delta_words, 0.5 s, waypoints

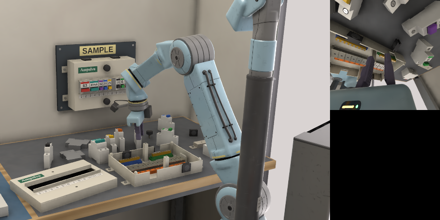R -63 532 1516, 11 99 7, 19 -9 98, 25. Base. Camera 621, 1 28 96, 100 -4 0

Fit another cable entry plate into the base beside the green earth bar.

R right 39 down 20 away 38 tipnear 1 cw 32 tipleft 7 B500500500
